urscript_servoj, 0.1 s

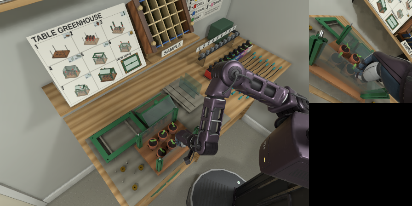R joints 117 -4 -126 111 81 -81 144, 438 25 140, 2 -9 -100, 83 -55 7, 0, tips 13 33 105, 21 43 105, 7 44 105, -8 34 52, -16 30 50. Torso joints 697. Base. Camera 433 410 926, 20 -57 -80, -94 -35 2
servoj([2.0447, -0.0741, -2.2022, 1.9410, 1.4091, -1.4072, 2.5174])
rq_move(255)
set_thumb([0.013, 0.033, 0.105])
set_index([0.021, 0.043, 0.105])
set_middle([0.007, 0.044, 0.105])
set_ring([-0.008, 0.034, 0.052])
set_little([-0.016, 0.030, 0.050])
set_torso([0.697])
set_base([0.000, 0.000, 0.0000])

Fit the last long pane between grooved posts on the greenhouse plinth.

servoj([2.0458, -0.0730, -2.2013, 1.9416, 1.4104, -1.4080, 2.5159])
set_thumb([0.013, 0.038, 0.103])
set_index([0.020, 0.041, 0.104])
set_middle([0.006, 0.042, 0.104])
set_ring([-0.009, 0.034, 0.052])
set_little([-0.015, 0.030, 0.050])
set_base([0.000, 0.000, 0.0001])
